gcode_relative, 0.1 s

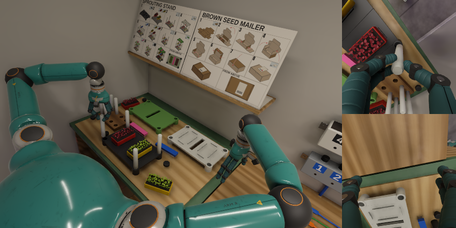R 540 -317 122, 0 1 -100, -94 33 1, 126, tips 0 -75 146, 12 74 147, -12 74 147. L 404 297 178, -1 1 -100, -62 79 1, 10, tips 0 14 145, 12 -11 146, -12 -13 146. Base. Camera -101 -376 768, 71 42 -57, 55 -83 8

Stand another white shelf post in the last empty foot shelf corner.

T2 G91 G1 X-0.4 Y-0.8 Z-2.9 A-0.2 B-1.0 C0.0 S0.0
